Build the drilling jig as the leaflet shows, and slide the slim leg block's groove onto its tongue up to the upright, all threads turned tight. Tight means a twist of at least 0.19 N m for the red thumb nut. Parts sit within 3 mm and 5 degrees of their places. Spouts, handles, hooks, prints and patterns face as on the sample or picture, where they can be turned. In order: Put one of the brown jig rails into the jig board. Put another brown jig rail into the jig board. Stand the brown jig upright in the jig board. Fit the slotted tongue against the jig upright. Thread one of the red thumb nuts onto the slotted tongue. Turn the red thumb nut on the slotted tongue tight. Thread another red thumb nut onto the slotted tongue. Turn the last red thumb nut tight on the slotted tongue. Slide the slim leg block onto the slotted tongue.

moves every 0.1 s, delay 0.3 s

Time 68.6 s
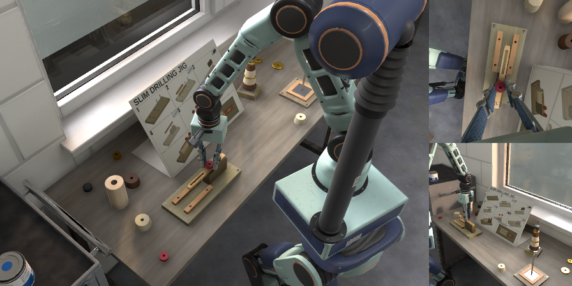C547 R497755467500600500410500543026e542613447

R502498502501554500500
R501498502501554500500
R501498502501555500500
R502498502501552500511
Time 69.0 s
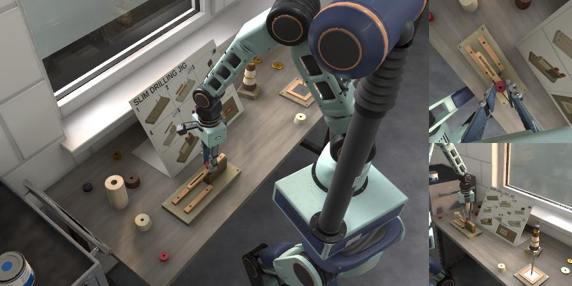C547 R497755467500600499466500594026e540613440

R502498502501539500500e494504481
R502498502501524500500
R499499501500512500500e496503489
hold
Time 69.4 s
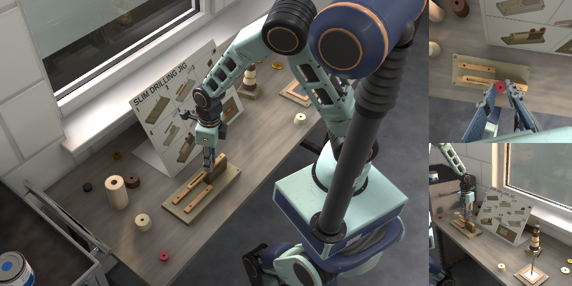C547 R497755467500600499532501595026e538614436

hold
hold
hold
hold
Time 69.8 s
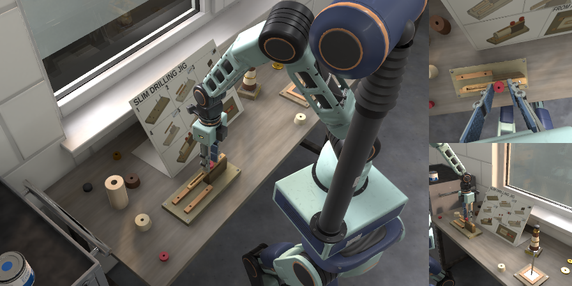C547 R498755468500600499553501585037e536615431

R500500500500484500500
R500500500500466500500
R500500500500455500500
R500500500500449500500
R500500500500446500500
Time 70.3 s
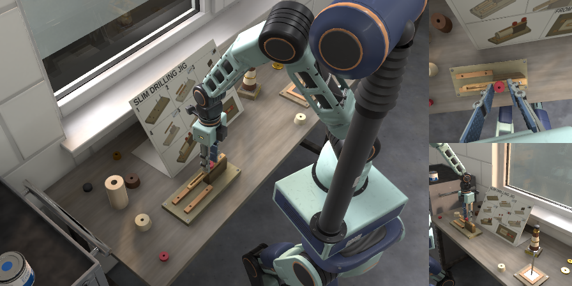C547 R498755468500600500545500589037e537615432

R500500500500444500500
R500500499500444500500
R500500500500445499500
R500500500500445499500
